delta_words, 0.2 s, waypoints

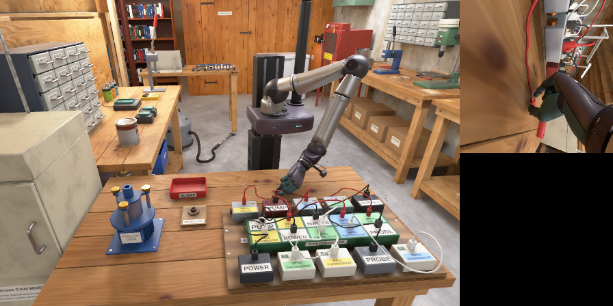R 202 656 943, -76 65 10, -13 0 -99, 11, tips 15 29 124, 15 65 125, 6 44 74, -10 40 66, -22 39 60. Base. Camera 670, -1 45 89, 100 1 0

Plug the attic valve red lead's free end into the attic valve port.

R left 1 up 1 tipaway 0 close 1t500502500i500498500m500500500r500500500l500500500 B500500500
